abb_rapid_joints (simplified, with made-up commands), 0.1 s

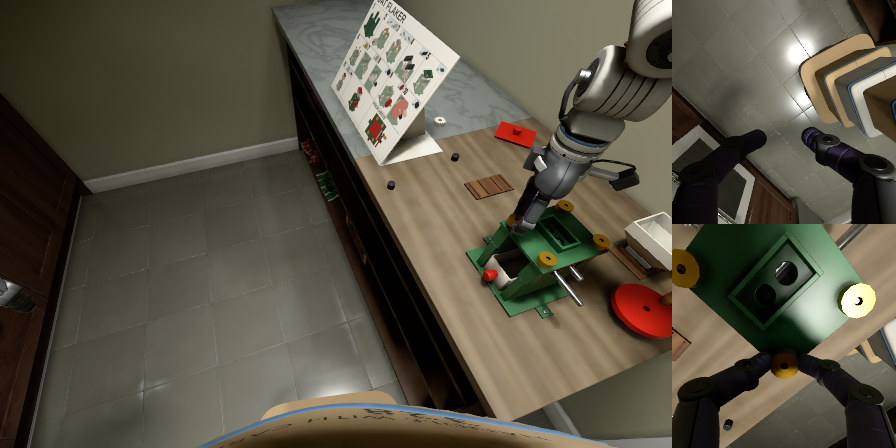R joints 119 49 -122 110 -75 14 2, 364 -356 161, 0 0 -100, -82 57 0, 19, tips 0 -17 145, 0 18 145. L joints 147 54 -125 137 -77 31 -128, 270 333 256, 0 0 -100, -41 -91 0, 30, tips 0 24 146, 0 -23 146. Torso joints 592. Base. Camera 89 -11 573, 59 -7 -80, -13 -99 0
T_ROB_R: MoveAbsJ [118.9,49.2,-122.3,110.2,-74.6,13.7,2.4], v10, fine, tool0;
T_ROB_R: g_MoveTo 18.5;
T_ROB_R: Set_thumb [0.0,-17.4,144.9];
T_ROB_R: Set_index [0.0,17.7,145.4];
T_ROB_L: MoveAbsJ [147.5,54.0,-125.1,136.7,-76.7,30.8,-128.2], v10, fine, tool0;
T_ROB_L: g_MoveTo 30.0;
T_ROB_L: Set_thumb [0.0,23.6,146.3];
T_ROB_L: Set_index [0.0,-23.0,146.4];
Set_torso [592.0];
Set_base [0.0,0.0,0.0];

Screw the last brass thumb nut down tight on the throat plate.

T_ROB_R: MoveAbsJ [117.2,49.3,-119.7,109.5,-76.1,13.4,30.7], v150, fine, tool0;
T_ROB_R: g_MoveTo 3.3;
T_ROB_R: Set_thumb [0.0,5.3,134.2];
T_ROB_R: Set_index [0.0,-14.9,128.8];
T_ROB_L: MoveAbsJ [147.4,54.0,-125.2,136.5,-76.7,30.7,-128.3], v10, fine, tool0;
T_ROB_L: g_MoveTo 29.7;
T_ROB_L: Set_index [0.0,-23.1,146.4];
